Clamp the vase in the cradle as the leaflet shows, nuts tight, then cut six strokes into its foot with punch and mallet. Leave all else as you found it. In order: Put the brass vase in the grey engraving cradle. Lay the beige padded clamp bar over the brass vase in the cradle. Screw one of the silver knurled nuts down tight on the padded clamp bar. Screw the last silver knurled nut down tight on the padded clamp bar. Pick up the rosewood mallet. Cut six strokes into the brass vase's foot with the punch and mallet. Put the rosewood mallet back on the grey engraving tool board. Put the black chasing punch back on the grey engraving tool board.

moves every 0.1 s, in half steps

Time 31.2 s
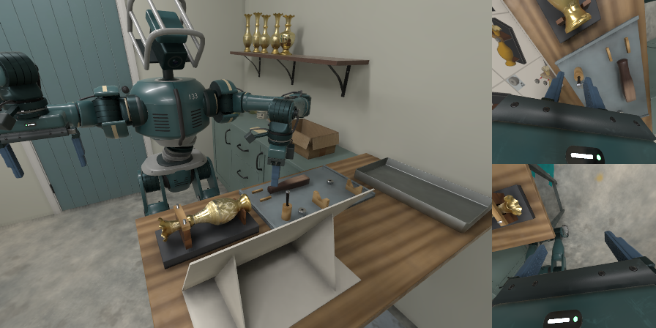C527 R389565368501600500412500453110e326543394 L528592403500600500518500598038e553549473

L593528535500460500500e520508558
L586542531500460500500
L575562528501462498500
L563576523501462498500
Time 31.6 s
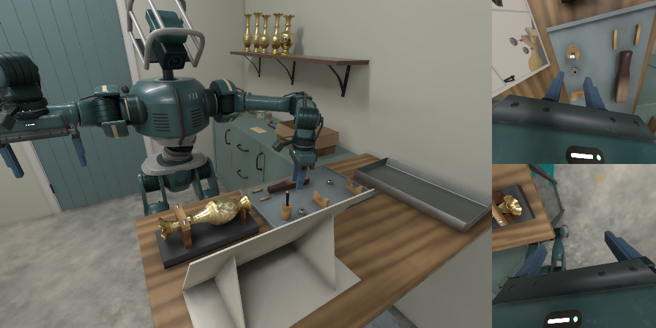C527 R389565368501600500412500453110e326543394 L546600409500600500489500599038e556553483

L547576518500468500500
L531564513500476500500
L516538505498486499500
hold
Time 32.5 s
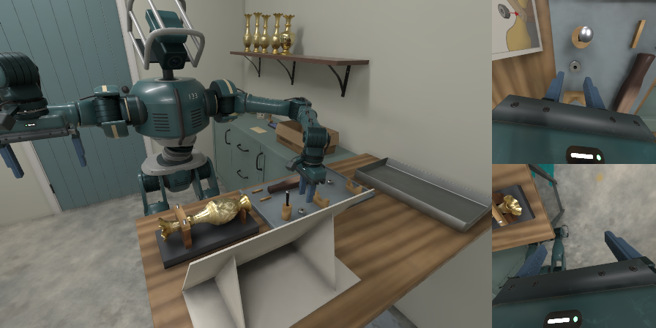C527 R389565368501600500412500453110e326543394 L554614412500600500471500596038e557558487

L495550503
L496560502
L499554502e498512496
L500544500
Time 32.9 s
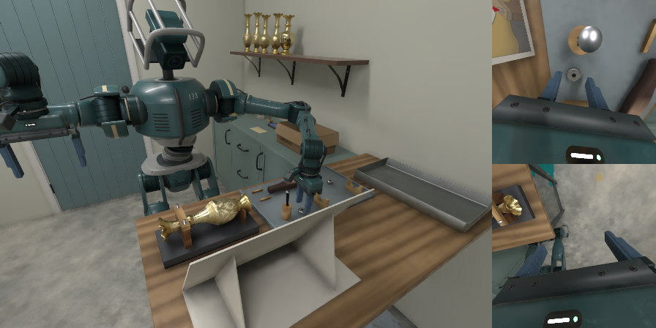C527 R389565368501600500412500453110e326543394 L553625413500600500471500596046e557562487

L500534500500500500500
L500522500
hold
hold
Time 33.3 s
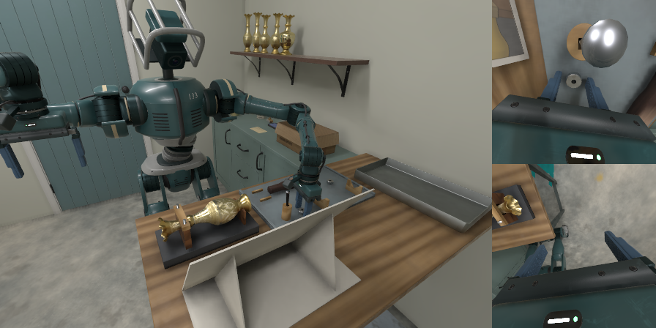C527 R389565368501600500412500453110e326542394 L553630412500600500471500596046e557563487

hold
L500500500500500500460
L500500500500500500460
L500500500500500500460
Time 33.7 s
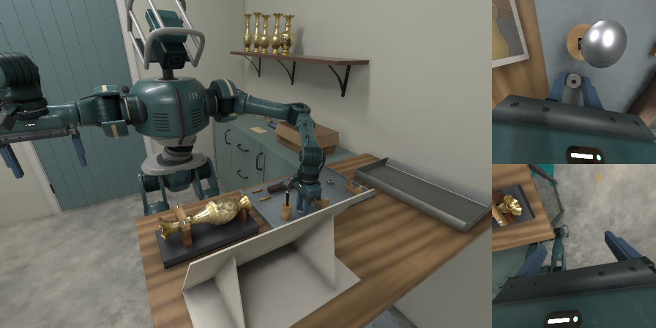C527 R389565368501600500412500453110e326542394 L553630412500600500471500596031e557563487

hold
hold
hold
L500482500500498500500
L500448500500492500500
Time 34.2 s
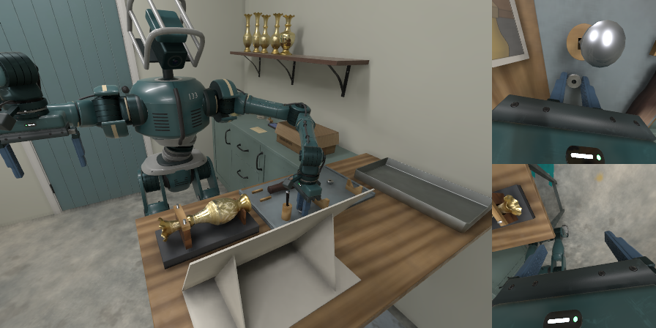C527 R389565368501600500412500453110e326542394 L553629412500600500470500595027e557563487

L501416498500484500500
L500398500500474500500
L493394496500468500500
L482396490502466501500e500460487
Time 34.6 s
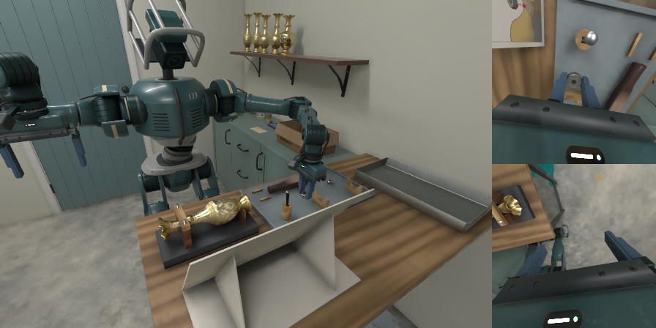C527 R389565368501600500412500453110e326542394 L553609412500600499455501589027e557556488

L463410482502464501500e494462472
L442432473501462498500e490470458
L422458462501462498500e487482453
L410476455500466500500e481488438
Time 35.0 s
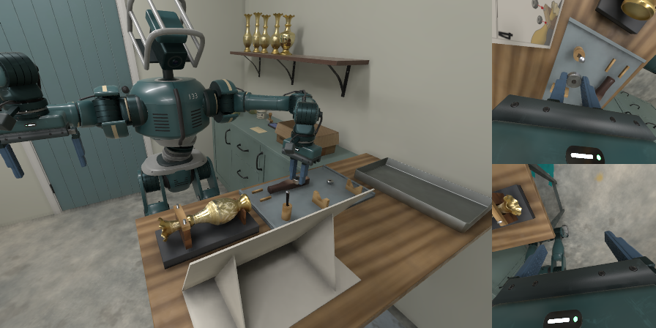C527 R389565368500600500412500453110e326543394 L541594407501600500432500574027e555550480

L401490453500466503500e476490434
L399496453499468502500
L400498452500468500500
L400496452500468500500
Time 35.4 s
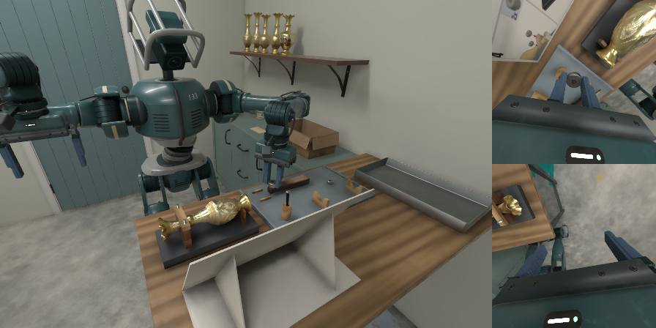C527 R389565368501600500412500453110e326543394 L520592397500600500417500556027e549548466

L400498452500468500500
L400498452499468502500
L400498452499468502500
L399496453500468500500e439488435
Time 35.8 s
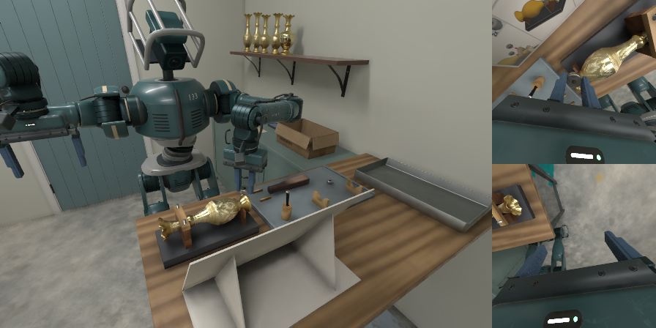C527 R389565368500600500412500453110e326543394 L499592388500600500406500535027e538548451

L399496453500468500500e431488433
L400496452500468500500e427490441
L401498453499468502500e420492440
L401498453498468499500
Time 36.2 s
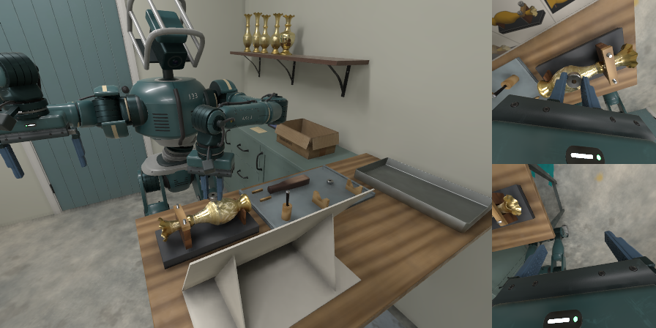C527 R389565368500600500412500453110e326543394 L478591378500600501401500512027e522546437

L409496457498472499500
L424498464499476502500
L451498475499484502500
L478500489
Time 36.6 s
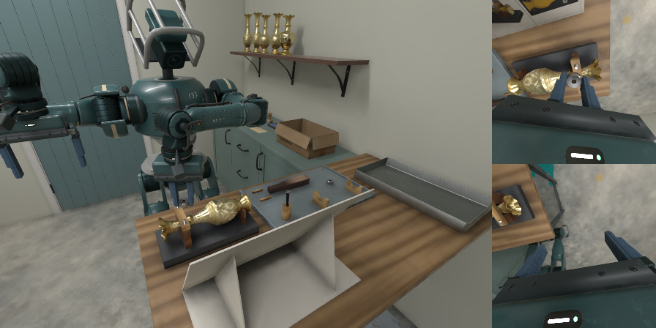C527 R389565368501600500412500453110e326542394 L462591371500600501400500495027e507545430

hold
hold
hold
L503522500
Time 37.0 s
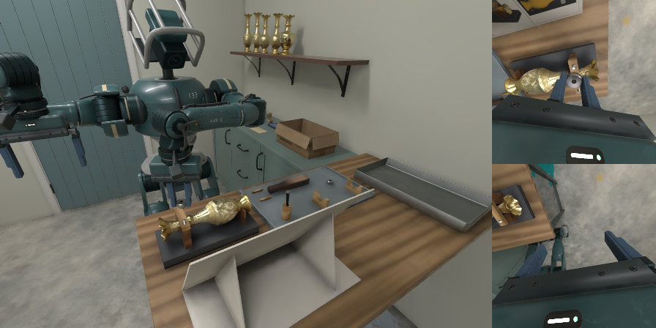C527 R389565368501600500412500453110e326542394 L461591370500600500400500494027e506545430

L503544500
L503550500500498500500
L500542500
L500534500e502508501
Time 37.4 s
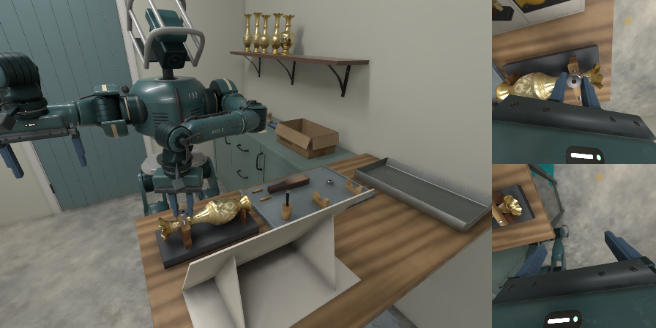C527 R389565368501600500412500453110e326542394 L462600370500600500400500493027e507550430

L500526500e503504503
L501512498e503504503
Le502502501
hold
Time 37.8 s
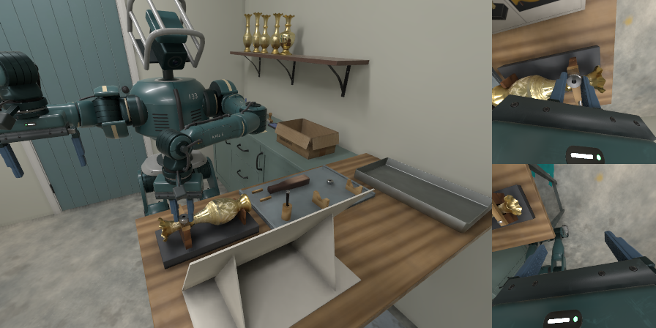C527 R389565369501600500412500453110e326543394 L461603370500600500400500493027e507551430

hold
L501502498500546500500
L501502498500592500500
L501502498500612500500
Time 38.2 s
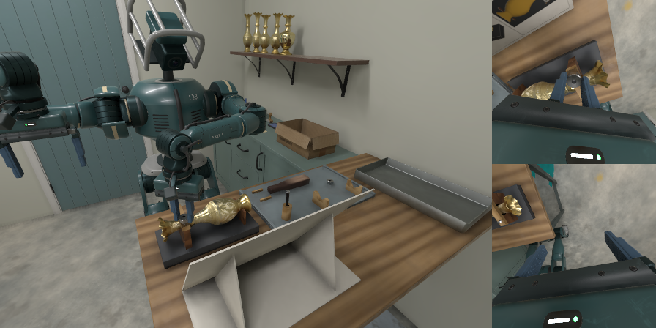C527 R389565369501600500412500453110e326543394 L461603370500600500403500525027e507551430

L501502498500614500500e500498500
L501502498499614502500
L501502498499614502500
L500502500500614500500
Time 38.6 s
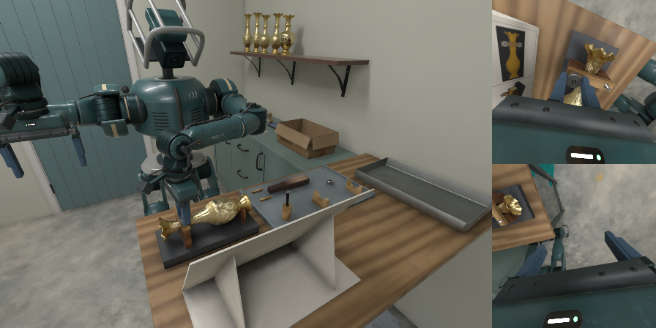C527 R389565369501600500412500453110e326542394 L462603370500600500452500588027e507552430

Re499500502 L500502500500614500500e500498500
L500502500500614500500
L500502500500614500500
L500502500500614500500
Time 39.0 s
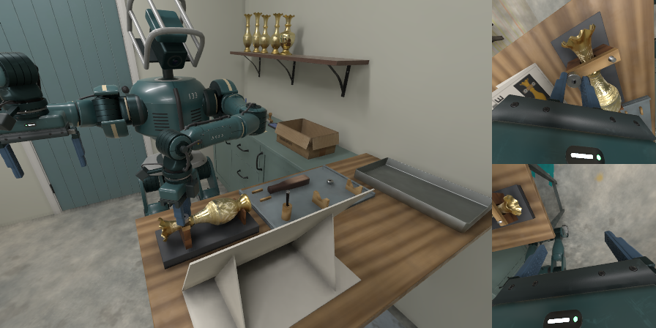C527 R389565368501600500412500453110e326542394 L462603370500600500531500595027e507552430

Re500502500 L500502500500614500500e502498501
L500502500499614502500
L500502500499614502500
L502502501500614500500e503496503
